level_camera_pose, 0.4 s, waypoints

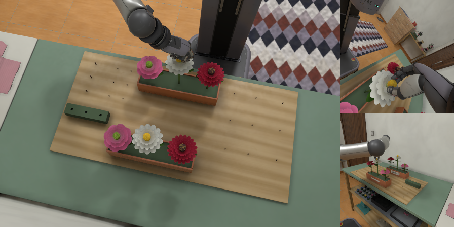R 15 822 465, 0 100 0, 100 0 -9, 16, tips 14 25 105, 20 53 105, 6 54 105, -9 36 48. Base. Camera 1859, -1 95 32, 100 1 0
R504706366500600500600500491016t500500500i500500500m500500500r500500500 B500500500

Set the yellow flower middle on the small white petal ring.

R504707366500600500600500491001t500508497i499497499m500496499
